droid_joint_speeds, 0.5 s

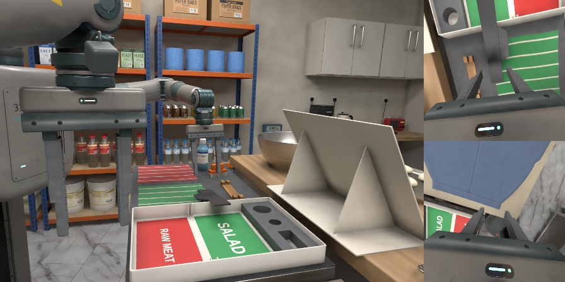R joints 100 58 -75 127 109 -105 -53, 449 -287 219, 0 0 -100, -82 -57 0, 60. L joints 117 75 -118 128 -85 72 -16, 469 360 96, 12 -17 -98, -92 -40 -4, 71. Torso joints 654. Base. Camera 654 -593 387, -17 97 -18, 98 18 3

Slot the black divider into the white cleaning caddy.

[0.00, 0.00, 0.00, 0.00, 0.00, 0.00, 0.00, 0.53, -0.07, 0.02, -0.05, 0.00, -0.09, -0.07, -0.02, 0.45, 0.000, 0.000, 0.000, 0.000]
